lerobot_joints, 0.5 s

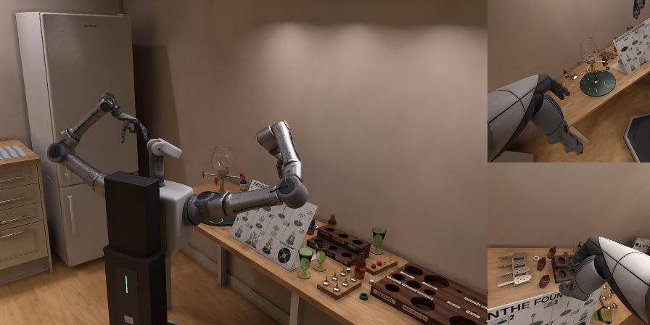R joints 104 110 -61 113 -94 112 -96, 410 -465 1138, 13 8 -99, 47 -88 -1, 16, tips 15 28 134, 16 74 136, 7 47 80, -11 44 71. L joints 14 106 51 115 138 -95 27, 343 352 1223, -9 -15 -98, -85 53 0, 99, tips 9 6 133, 26 -109 135, 7 -109 135, -11 -44 72. Torso joints 552. Base. Camera -1350 -1042 1782, 87 39 -30, 42 -91 3
{"right_j1.pos": 104.0, "right_j2.pos": 110.2, "right_j3.pos": -61.0, "right_j4.pos": 113.5, "right_j5.pos": -93.6, "right_j6.pos": 112.0, "right_j7.pos": -96.1, "right_grip.pos": 16, "right_thumb_x.pos": 14.8, "right_thumb_y.pos": 27.8, "right_thumb_z.pos": 134.0, "right_index_x.pos": 16.5, "right_index_y.pos": 73.7, "right_index_z.pos": 135.6, "right_middle_x.pos": 6.5, "right_middle_y.pos": 47.1, "right_middle_z.pos": 80.1, "right_ring_x.pos": -10.7, "right_ring_y.pos": 43.6, "right_ring_z.pos": 71.3, "left_j1.pos": 14.1, "left_j2.pos": 105.9, "left_j3.pos": 50.5, "left_j4.pos": 114.9, "left_j5.pos": 137.8, "left_j6.pos": -94.6, "left_j7.pos": 26.7, "left_grip.pos": 96, "left_thumb_x.pos": 9.3, "left_thumb_y.pos": 6.5, "left_thumb_z.pos": 133.4, "left_index_x.pos": 25.9, "left_index_y.pos": -109.0, "left_index_z.pos": 135.4, "left_middle_x.pos": 6.6, "left_middle_y.pos": -109.1, "left_middle_z.pos": 135.0, "left_ring_x.pos": -10.8, "left_ring_y.pos": -43.8, "left_ring_z.pos": 71.6, "t1.pos": 551.9, "forward.pos": 0.0, "left.pos": 0.0, "turn_left.pos": 0.0}

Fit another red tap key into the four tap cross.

{"right_j1.pos": 102.3, "right_j2.pos": 118.7, "right_j3.pos": -71.5, "right_j4.pos": 107.0, "right_j5.pos": -102.5, "right_j6.pos": 106.5, "right_j7.pos": -101.1, "right_grip.pos": 15, "right_thumb_x.pos": 15.0, "right_thumb_y.pos": 28.0, "right_thumb_z.pos": 134.7, "right_index_x.pos": 15.7, "right_index_y.pos": 72.8, "right_index_z.pos": 135.4, "right_middle_x.pos": 6.3, "right_middle_y.pos": 47.4, "right_middle_z.pos": 79.7, "right_ring_x.pos": -10.7, "right_ring_y.pos": 43.5, "right_ring_z.pos": 71.4, "left_j1.pos": 14.1, "left_j2.pos": 106.0, "left_j3.pos": 50.5, "left_j4.pos": 114.9, "left_j5.pos": 137.7, "left_j6.pos": -94.6, "left_j7.pos": 26.6, "left_grip.pos": 96, "left_thumb_x.pos": 8.8, "left_thumb_y.pos": 7.1, "left_thumb_z.pos": 133.4, "left_index_x.pos": 25.9, "left_index_y.pos": -109.0, "left_index_z.pos": 135.3, "left_middle_x.pos": 6.6, "left_middle_y.pos": -108.9, "left_middle_z.pos": 135.0, "left_ring_x.pos": -10.8, "left_ring_y.pos": -43.8, "left_ring_z.pos": 71.7, "t1.pos": 551.7, "forward.pos": 0.0, "left.pos": 0.0, "turn_left.pos": 0.0}
